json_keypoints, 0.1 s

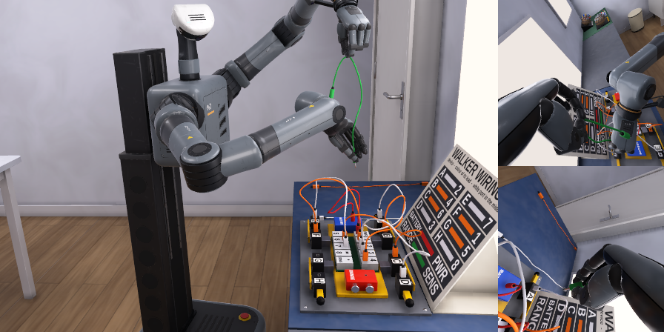R 556 -77 245, 57 3 -82, 6 99 8, 0, tips 18 37 123, 24 58 126, 6 47 121, -13 48 120. L 537 -68 514, 0 0 -100, -53 85 0, 0, tips 17 -38 108, 24 -49 109, 6 -45 63, -14 -43 56. Base. Camera 610 -1358 623, -26 92 -30, 97 26 -5
{"right": {"points": [487.2, -80.3, 343.6, 555.3, -87.0, 244.5, 556.5, -67.1, 246.0], "thumb": [18.2, 37.3, 122.7], "index": [24.4, 57.8, 125.9], "middle": [5.6, 47.3, 121.5], "ring": [-12.7, 48.3, 120.5]}, "left": {"points": [536.8, -67.6, 633.8, 531.4, -59.2, 513.9, 542.0, -76.2, 513.8], "thumb": [17.1, -38.5, 107.9], "index": [24.1, -49.5, 109.1], "middle": [5.6, -45.1, 63.5], "ring": [-13.6, -42.7, 56.1]}, "base": [0.0, 0.0, 0.000]}

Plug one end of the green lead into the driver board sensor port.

{"right": {"points": [490.9, -134.8, 356.9, 555.0, -129.9, 255.1, 556.9, -110.4, 259.2], "thumb": [21.2, 67.3, 108.6], "index": [22.4, 33.8, 114.9], "middle": [5.6, 43.3, 119.5], "ring": [-12.7, 47.3, 120.5]}, "left": {"points": [542.7, -102.2, 639.0, 537.5, -94.0, 518.9, 548.3, -111.2, 519.0], "thumb": [18.8, -49.4, 102.0], "index": [23.2, -39.2, 101.7], "middle": [5.6, -44.6, 63.8], "ring": [-13.4, -42.5, 56.3]}}
